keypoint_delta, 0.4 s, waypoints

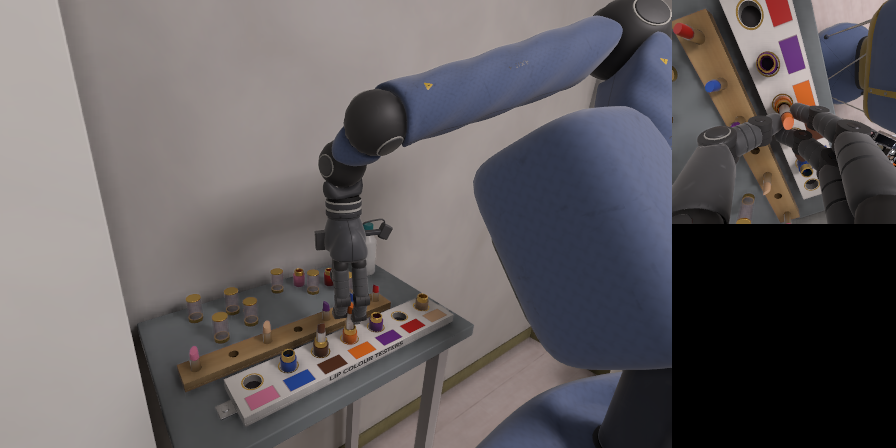R 27 386 561, 5 100 -7, 21 -8 -98, 0, tips 0 -12 175, 15 16 179, -15 -1 174. Base. Camera 469, 1 37 93, 100 -2 0

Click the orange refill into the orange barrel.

R501511501500499499500499499t500518491i500475489m500495497 B500500500
